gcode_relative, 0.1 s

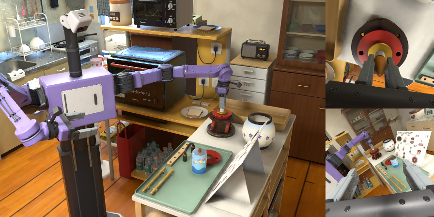R 545 -101 438, -18 97 -15, 96 13 -24, 94. L 203 803 177, 0 0 -100, 65 -76 0, 25. Base. Camera 1677 -392 1000, -80 43 -41, 48 88 -2

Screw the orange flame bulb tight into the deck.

T2 G91 G1 X0.0 Y0.0 Z0.0 A0.0 B0.0 C-3.1 S0.0
